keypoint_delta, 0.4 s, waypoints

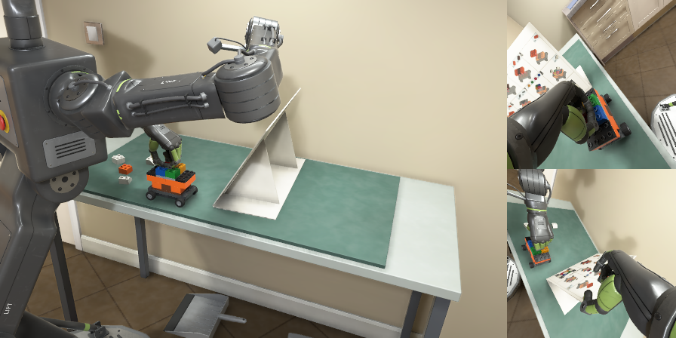R -13 358 1057, 0 100 0, -22 0 97, 25, tips 17 19 107, 16 75 107, 7 43 74, -10 40 66, -22 39 59. L -233 583 1128, 1 100 0, -92 1 39, 0, tips 18 -38 105, 20 -49 104, 7 -44 74, -10 -40 66, -22 -39 60. Base. Camera 693, 2 45 89, 100 -4 0

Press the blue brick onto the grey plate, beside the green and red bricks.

R501500501499501505501501496t500501500i500500500m500500499r500500500l500500500 L500504501497500499497500499t501495498i500502501m500500497r500500497l501500497 B500500500
